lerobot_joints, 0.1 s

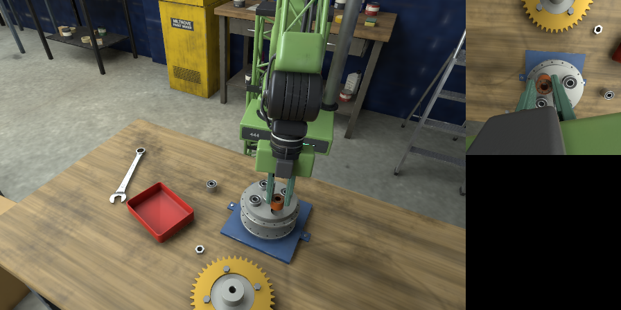R joints -8 19 128 -1 21 2, 664 84 124, 20 2 -98, 12 -99 0, 28. Torso joints 547. Camera 1101 100 617, -74 -20 -64, -28 96 1
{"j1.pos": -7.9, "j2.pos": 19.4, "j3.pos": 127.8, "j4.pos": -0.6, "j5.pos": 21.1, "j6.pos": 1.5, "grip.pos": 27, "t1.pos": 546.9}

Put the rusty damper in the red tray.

{"j1.pos": -4.6, "j2.pos": 18.5, "j3.pos": 127.2, "j4.pos": -0.5, "j5.pos": 22.6, "j6.pos": 1.1, "grip.pos": 0, "t1.pos": 546.8}
